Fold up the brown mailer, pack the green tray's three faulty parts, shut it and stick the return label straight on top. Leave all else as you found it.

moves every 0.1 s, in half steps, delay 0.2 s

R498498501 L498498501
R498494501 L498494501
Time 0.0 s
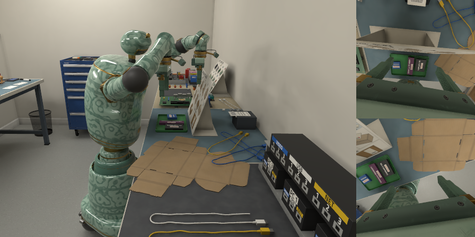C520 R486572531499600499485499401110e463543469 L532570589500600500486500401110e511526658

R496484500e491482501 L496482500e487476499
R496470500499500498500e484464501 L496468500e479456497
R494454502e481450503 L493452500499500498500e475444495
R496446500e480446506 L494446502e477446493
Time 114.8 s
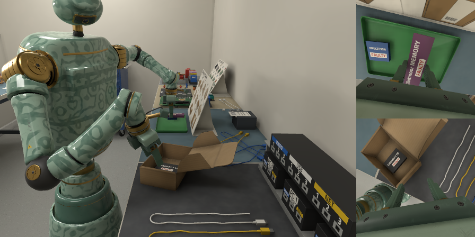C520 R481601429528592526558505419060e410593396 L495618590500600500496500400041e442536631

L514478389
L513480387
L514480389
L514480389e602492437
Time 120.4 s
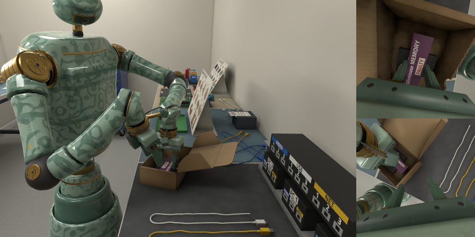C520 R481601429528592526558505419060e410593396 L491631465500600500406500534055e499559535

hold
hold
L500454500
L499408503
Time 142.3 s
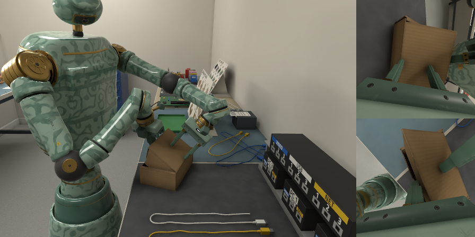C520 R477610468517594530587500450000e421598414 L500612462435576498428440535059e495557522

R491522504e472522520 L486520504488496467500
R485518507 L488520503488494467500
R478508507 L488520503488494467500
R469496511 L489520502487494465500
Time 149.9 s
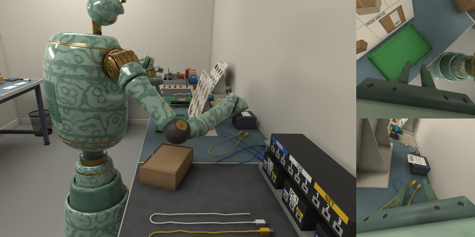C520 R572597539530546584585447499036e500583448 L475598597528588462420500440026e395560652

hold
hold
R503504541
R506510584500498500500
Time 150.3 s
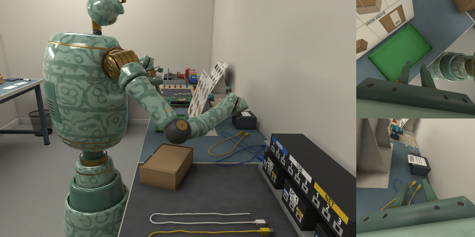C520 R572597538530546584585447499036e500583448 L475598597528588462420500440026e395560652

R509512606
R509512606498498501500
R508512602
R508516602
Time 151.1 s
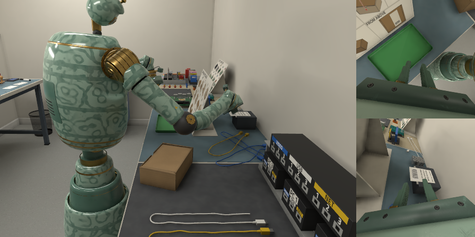C520 R576604576528546584585447501036e508586484 L475598597528588463420500440026e395560652

R505522559
hold
hold
hold
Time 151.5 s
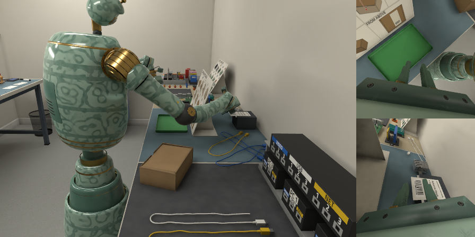C520 R577610592528546584585447501036e508584497 L475598597528588462420500440026e395560652

hold
hold
hold
hold
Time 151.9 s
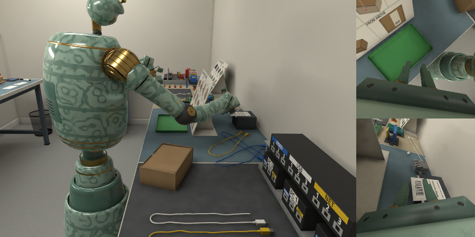C520 R577610591529546584585447500036e508584497 L475598597528588462420500440026e395560652

hold
R507512507
R514526515
R516532511
R512528504500502500488
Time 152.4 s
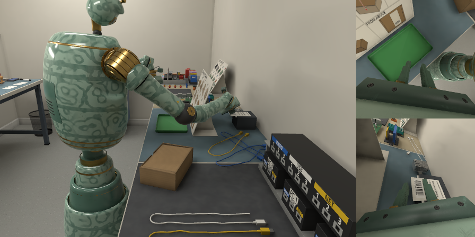C520 R578612592529546584585447501036e508583500 L475598597528588462420500440026e395560652

R512508500
R512488500500502500487
R512474500500500500500
R513476499498500501487
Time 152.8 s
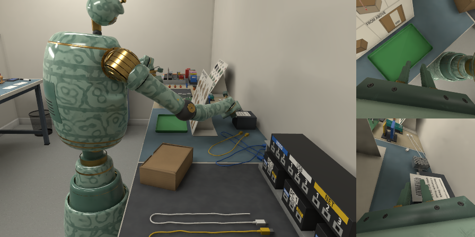C520 R581615593529546584585447500016e509581503 L475598597528588463420501440026e395560652

R509478499
R500496500
hold
hold
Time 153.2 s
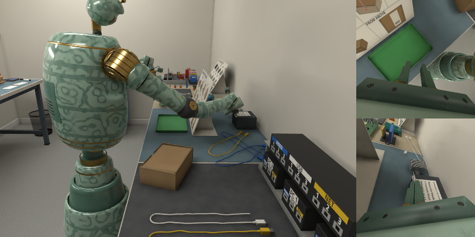C520 R583611593529547584585447500000e510579503 L475598597528588462420500440026e395560652

hold
R502496499
R502490499
R504482500
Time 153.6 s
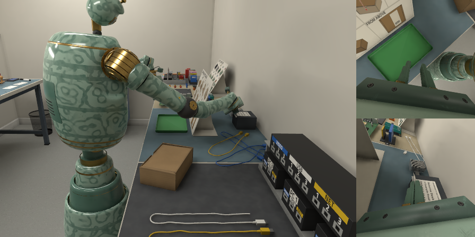C520 R583611593529547584585447500000e510579503 L475598597528588462420500440026e395560652

R509470499
R513458499
R511450498
R509442499
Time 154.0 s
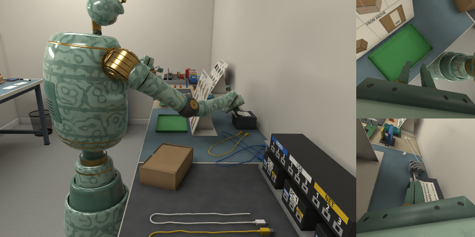C520 R584606593529547584585447500000e512577503 L475598597528588462420500440026e395560652

R504428500
R500418500
R499444498
hold
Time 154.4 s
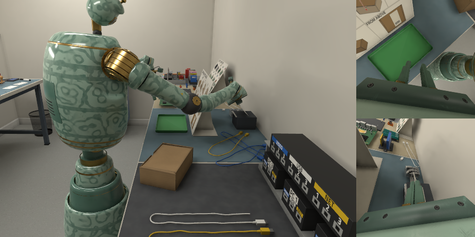C520 R586592593529547583585447500000e515573501 L475598597528588462420500440026e395560652

hold
hold
R489494453502500499500
R477488405
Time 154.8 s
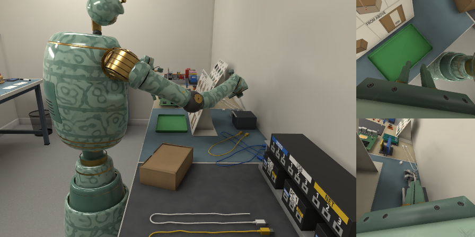C520 R586588593529547583585447500000e516572501 L475598597528588462420500440026e395560652

R472488382
R470488386
R466492388500496500500e478518391
R460494393500494500500e472512394
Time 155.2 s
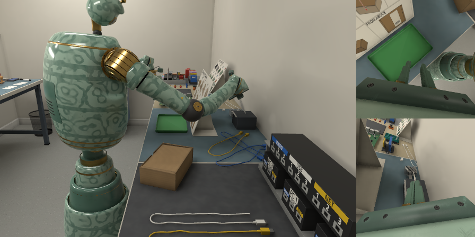C520 R582586575530546584585447499000e514579478 L475598597528588462420500440026e395560652

R454496392500490500500e469502392
R447498391500488500500e462494389
R445498395500488500500
R445500395500488500500
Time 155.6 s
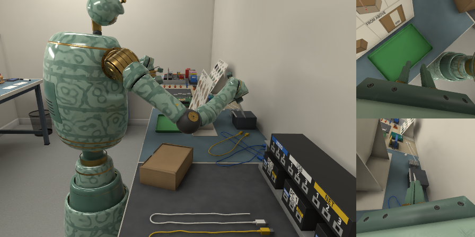C520 R573585552526546585585447503000e507580456 L475598597528588462420500440026e395560652

R446500397500488500500
R448498405500488500500
R466498439
hold
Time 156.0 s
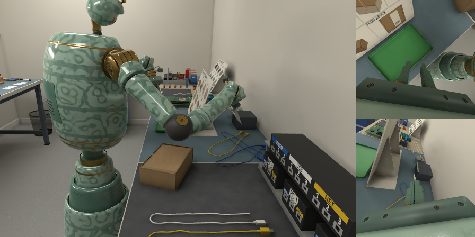C520 R562585530520546586584447509000e496576435 L475598597528588462420500440026e395560652

hold
hold
hold
B500500495
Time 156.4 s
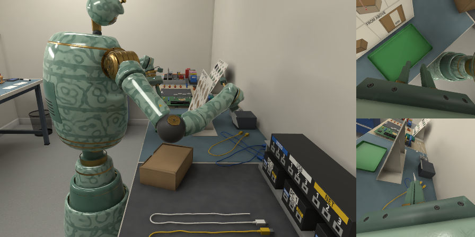C520 R559585525517546587584447511000e495575433 L475598597528588462420500440026e395560652

B500500486
R499500498 B499500475
B499500465
B499500456
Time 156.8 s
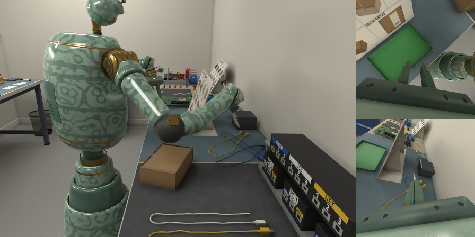C520 R559585521520546586584447509000e491575430 L477598595527588462418500443026e400560652

B499500448
B498500441
B498500433
B498500428
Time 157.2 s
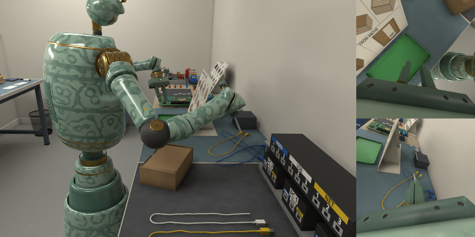C520 R557585499531546583585447498000e476575417 L486598584522588458411500454026e419560650

B498500423
B498501421
R498498501 B498501418
B498500418
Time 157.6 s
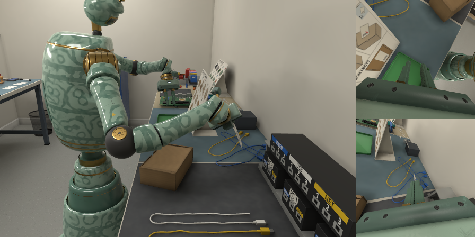C520 R548585465548546574582447479000e450575403 L496598563512588455403500475026e447560642

B498500418
B499500421
B499500426
B498500430
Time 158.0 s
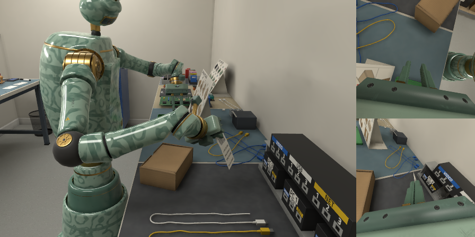C520 R529585431565546560575447460000e419575394 L503598539501588453400500499026e474560628

B498500436
B499500443
B499500450
B499500459
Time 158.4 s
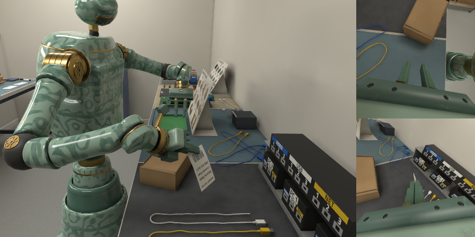C520 R508585407576546546565447446000e394575392 L504598518492588454402500519026e492560611

B499500468
B499500479
B500500489
hold
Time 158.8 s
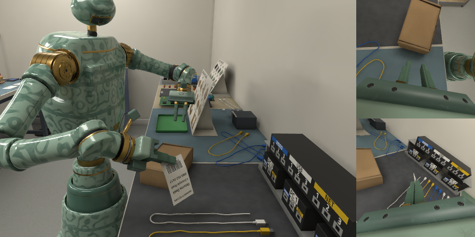C520 R494585395580546537559447439000e381575394 L502598506486588455405500530026e500560601

hold
hold
hold
R498504544498492497500 L504510466500502500500
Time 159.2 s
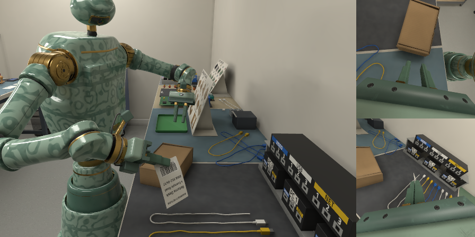C520 R493585394581546536558447438000e380575394 L502598505486588455405500531026e501560601

R496508590496484493500 L512522433500504500500
R495510608495480492500 L514526418500506500500
R495510610495478492500 L511524421500504500500
R494508613495478492500 L506516451500502500500
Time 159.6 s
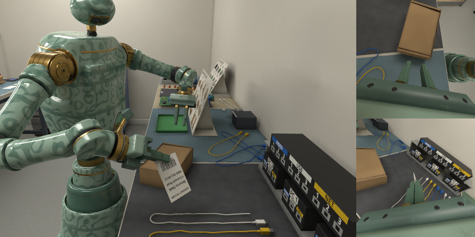C520 R492586406579545541561444444000e379579396 L504601496485588456406500533026e503563590

R493508611494478490500 L503504482
R493508611494478490500e512534526
R495510610495478492500e517536527
R496510609495478492500e522534526
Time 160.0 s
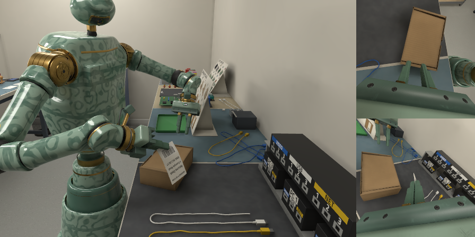C520 R491588430575541552565437456000e380585401 L505604487484588456406500534026e504564583

R495510608495480492500e526532529
R494508609495480492500e528534532 L498500501
R492508602494480494500e530532533
R494504565497486495500e521520522
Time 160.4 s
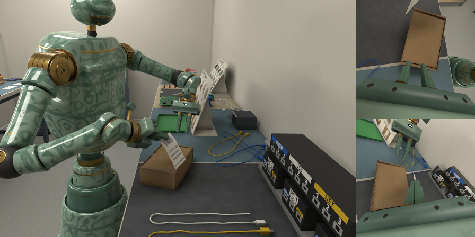C520 R490590453569539561566432469000e385592408 L505604487484588456406500534026e504564583

R498502523
hold
hold
hold
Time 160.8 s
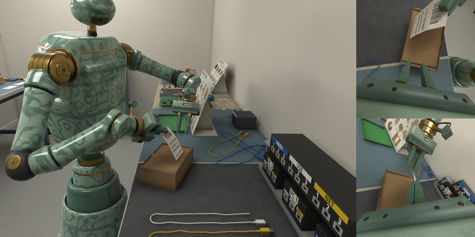C520 R489591464565538565566429475000e388595411 L505604487484588456406500534026e504564583

R500498500
hold
hold
R495526503
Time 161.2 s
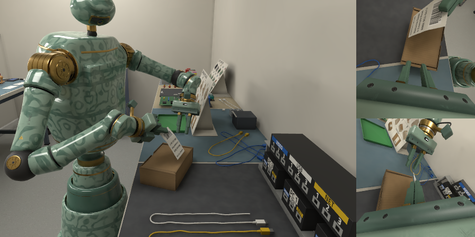C520 R489591464565538565566429475000e388595410 L505604487484588456406500534026e504564583

R489550505
R483548506
R481532507
R479526509498500501500
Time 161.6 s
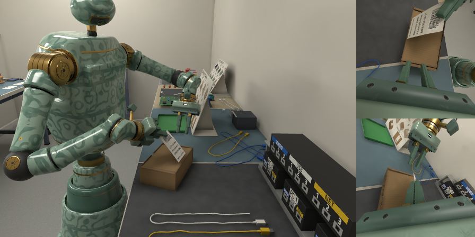C520 R487598465565538566566429475000e383597413 L505604487484588456406500534026e504564583

R479528509 L498500494
R481530507 L489510464
R483536506 L477518434
R487540501e477508524 L471526418
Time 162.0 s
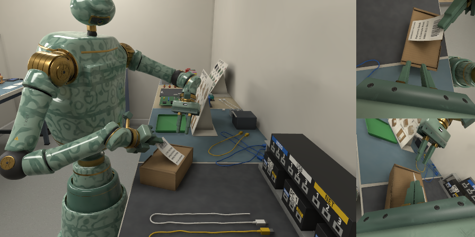C520 R483604467565539565566429476000e378597416 L505604486484588456406500534026e504564580

R491538501e482508524 L471532421
R495524503e490504514 L475536435
Re495502503 L481540453
L491540475
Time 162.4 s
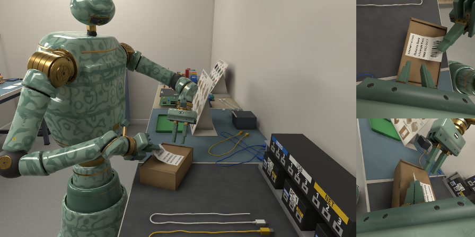C520 R481611467565539566566429476000e374598420 L499610470483588456406500535026e502568565

L497532492
L500518500
hold
hold
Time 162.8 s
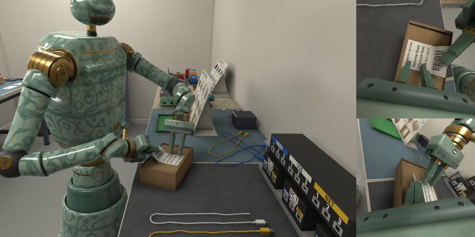C520 R481612467565539565567429476000e374598420 L497617465484588456406500535026e500571562

R498498501500500500514
L498508501
hold
hold
